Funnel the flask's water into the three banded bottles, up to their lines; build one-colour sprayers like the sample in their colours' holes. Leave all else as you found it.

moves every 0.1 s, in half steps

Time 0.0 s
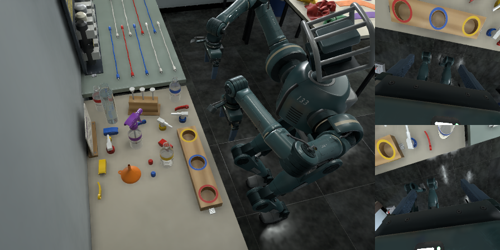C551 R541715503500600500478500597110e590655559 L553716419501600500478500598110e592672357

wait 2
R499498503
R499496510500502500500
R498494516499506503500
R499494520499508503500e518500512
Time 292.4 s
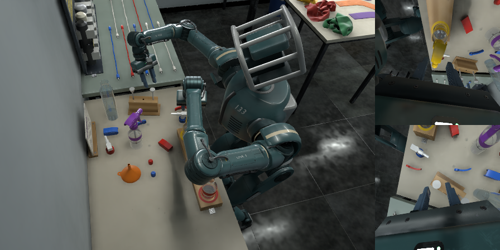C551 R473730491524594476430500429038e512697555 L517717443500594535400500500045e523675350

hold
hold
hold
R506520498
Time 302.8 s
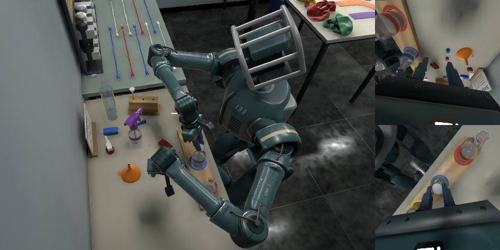C551 R529734409531594487463499407022e483685485 L496727375501593536400501500045e554693313

hold
hold
hold
R500498500 L500500500
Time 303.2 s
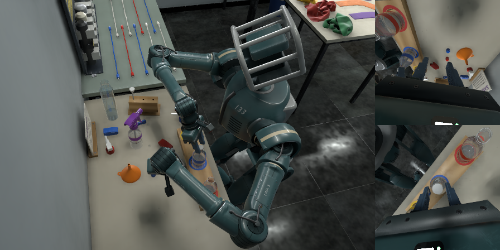C551 R529736409532594487463500407037e483686485 L496727375501593536400501500045e554693313

R498476501
R490456507
R473438518499498503500
R453430531498496504500
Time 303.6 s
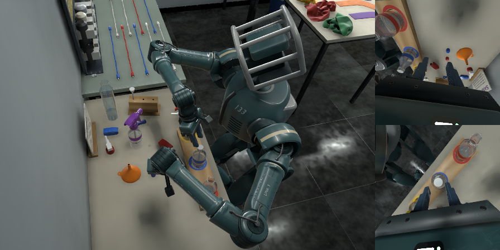C551 R525725411530594487464499407037e484682488 L496727375501593536400501500045e554693313

R432438550497492507500
R414452565498490511500
R403470574498488511500
R401484576498488511500
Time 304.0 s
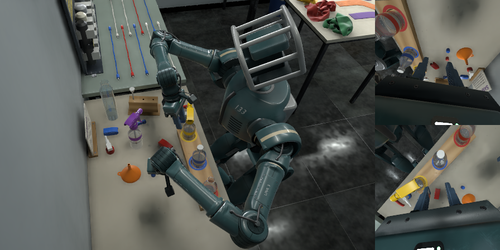C551 R507716425525596487471494404037e485680503 L496727375501593536400501500045e554693313

R400494577498488511500
R398500578499488513500
R396502579499488513500
R397502576499490513500
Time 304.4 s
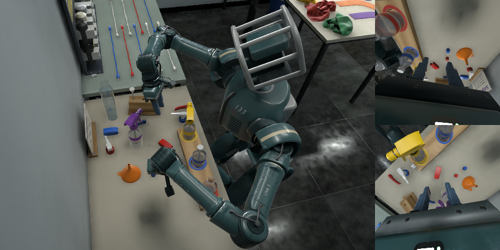C551 R487716439518597487480490403037e487684518 L496727375501593536400501500045e554693313

R397502576499490513500
R398502578499488513500
R400504577498488511500
R404510572498488511500
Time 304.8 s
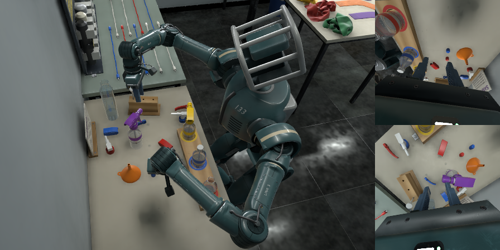C551 R463716457511598486490487401037e490687527 L496727375501593536400501500045e554693313

R419532559497488514500
R441556542499490513500
R467584522499490513500
R484596508498490511500
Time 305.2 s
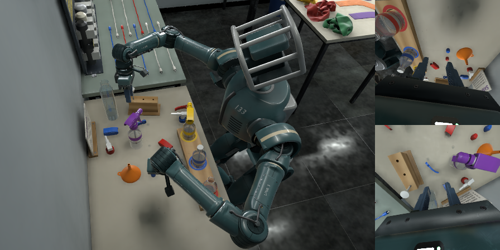C551 R452730465503599485499485401037e492693532 L496727375501593536400501500045e554693313

R496578501498492508500
R499548498499496506500
R499522498
hold
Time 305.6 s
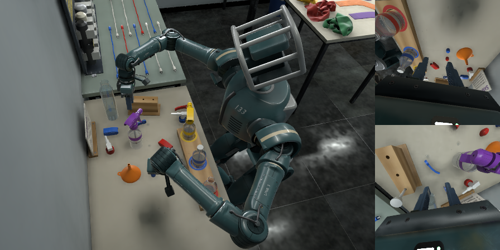C551 R451739465501599484502484401037e493698535 L496727375501593536400501500045e554693313

hold
hold
hold
B496500500
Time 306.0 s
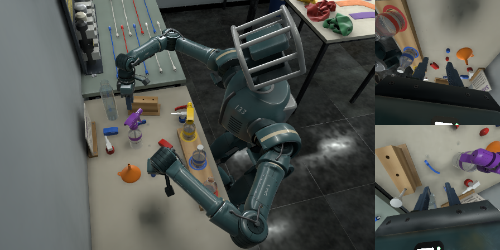C551 R451739465501599484502484401037e493698535 L496727375501593536400501500045e554693313

B487501501
B474502501
B461503502
B450504502
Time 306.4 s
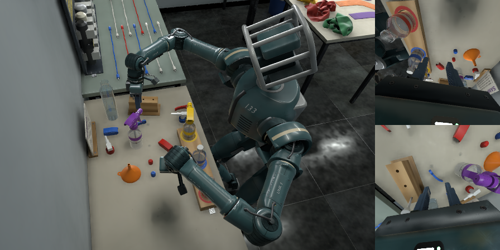C551 R461739466501599484502484401037e503698536 L506727376501593536400501500045e564693315

B442505502
B438506502
B437506503
B439505503
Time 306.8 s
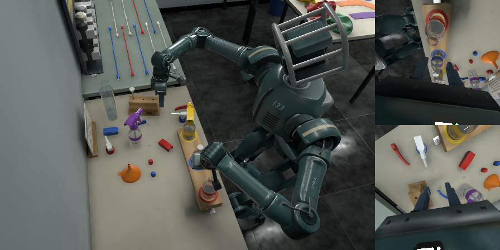C551 R490739470501599484503484401037e528698540 L535727381500593536400501499045e591693320

B443505503
B451504502
B461503502
B473502501
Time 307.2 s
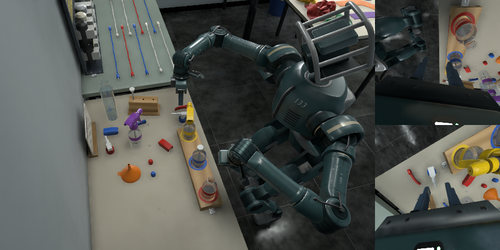C551 R508739473501599484504484401037e549698544 L554727384500593536400501498045e613693324

R498502501 B487501500
hold
hold
hold
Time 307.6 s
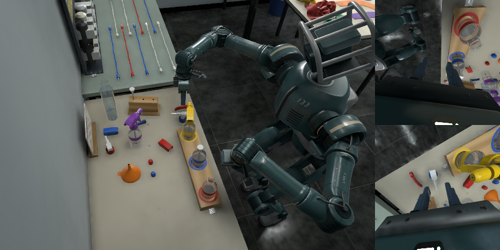C551 R511739474501599484504484401037e552698545 L557727385500593536400501498045e617693324

hold
hold
hold
hold
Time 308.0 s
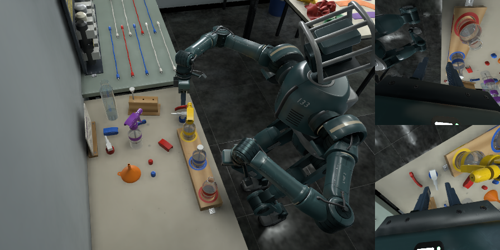C551 R511739474501599484504484401037e552698545 L557727385500593536400501498045e616693324

hold
hold
hold
hold
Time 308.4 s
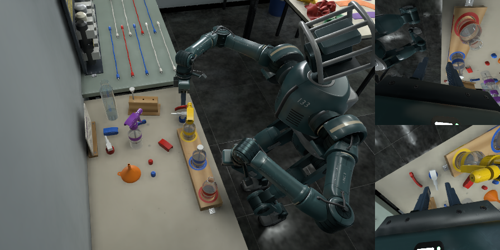C551 R511739474501599484504484401037e552698545 L557727385500593536400501498045e616693324

hold
hold
hold
hold
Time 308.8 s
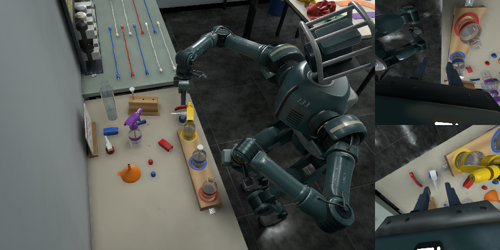C551 R511739474501599484504484401037e552698545 L557727385500593536400501498045e617693324

hold
hold
hold
hold
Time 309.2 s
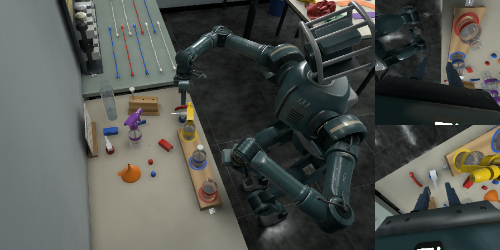C551 R511739474501599484504484401037e552698545 L557727385500593536400501498045e617693324

R501512502
R505530504
R507552507500502500500
R509566506501502502500
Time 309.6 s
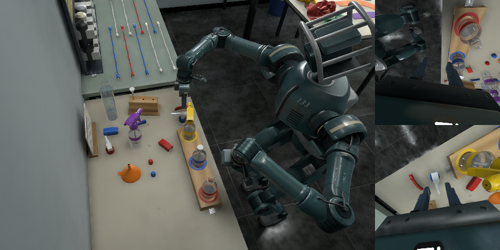C551 R512745475501599484503484401037e553700546 L557727385500593536400501498045e617693324

R509558506
R506540506
R502518503
hold
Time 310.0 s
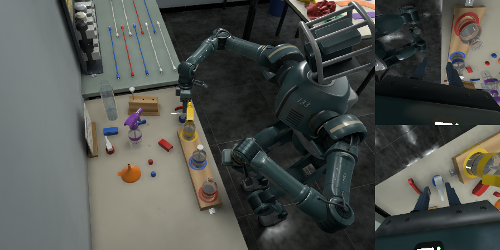C551 R513754476500599484503484401037e554703548 L557727385500593536400501498045e617693324

R500500500500502500500
hold
hold
hold
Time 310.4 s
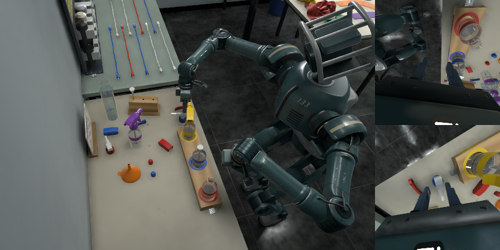C551 R513754476500599484502484401037e554703548 L557727385500593536400501498045e617693324

hold
hold
hold
R500512493500498500500
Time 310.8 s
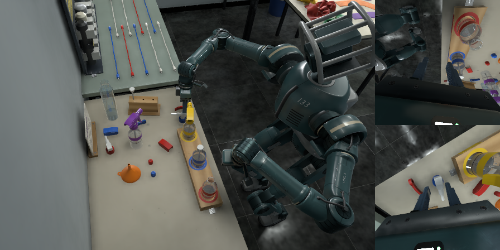C551 R513754476500599484502484401037e554703548 L557727385500593536400501498045e617693324

R501526487
R502536489502498499500
R502538492
R501532494
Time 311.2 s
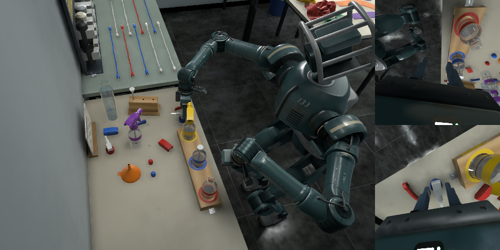C551 R513761473501599485503485401037e553706546 L557727385500593536400501498045e617693324

R501522497
R499510498
hold
hold
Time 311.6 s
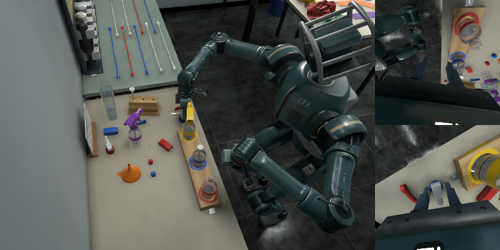C551 R513764473501599485503485401037e553707545 L557727385500593536400501498045e617693324

hold
hold
R500498500500498500462
hold
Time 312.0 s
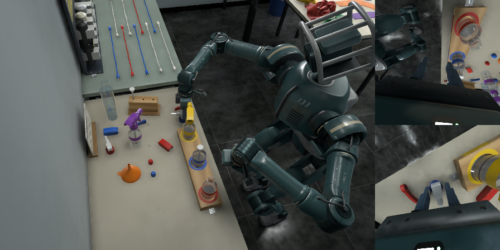C551 R513763473501599485504485401030e553707545 L557727385500593536400501498045e617693324

hold
hold
hold
hold
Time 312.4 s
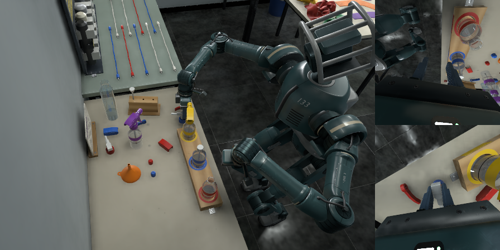C551 R513763473501599485504485401020e553707545 L557727385500593536400501498045e617693324

hold
hold
hold
hold
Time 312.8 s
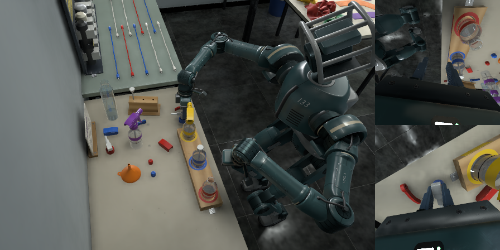C551 R513763473501599485504485401020e553707545 L557727385500593536400501498045e617693324

hold
hold
hold
hold
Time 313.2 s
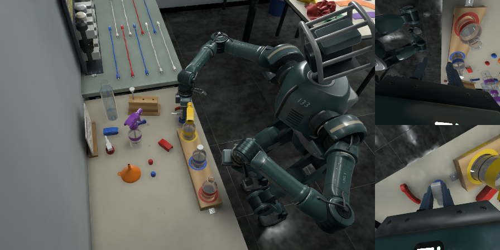C551 R513763473501599485504485401020e553707545 L557727385500593536400501498045e617693324

R500476500 L497504502500508507531
R500448500498494501500 L493508507502518518500
R499414498502464506500 L486516514503536534500
R502394499502432511500 L479522519502550547500
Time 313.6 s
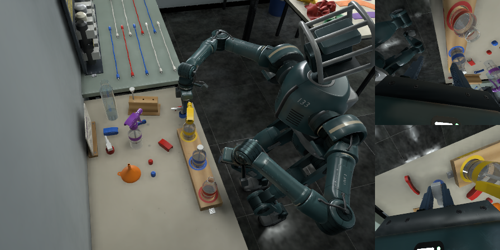C551 R513750473500599485522486404020e552704545 L555730387490592538403483517072e618695323

R500382500503410512500e492452488 L476526521499558556500
R500380500503398512500e492448484 L475528524495562561500
R500378500503392512500 L475528524490562564500
R501380497503390512500 L474528522486560565500
